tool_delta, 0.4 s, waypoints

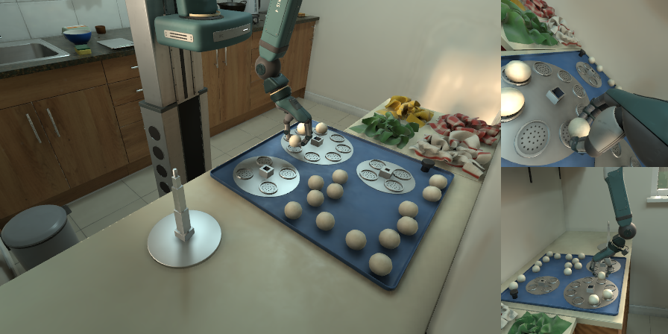R 158 448 776, 0 100 0, 80 0 -61, 32, tips 15 22 124, 21 70 125, 4 68 125. Base. Camera 494, 2 59 81, 100 -3 0

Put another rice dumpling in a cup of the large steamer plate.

R501500505500500500485t500503499i500499500m500498499 B500500500
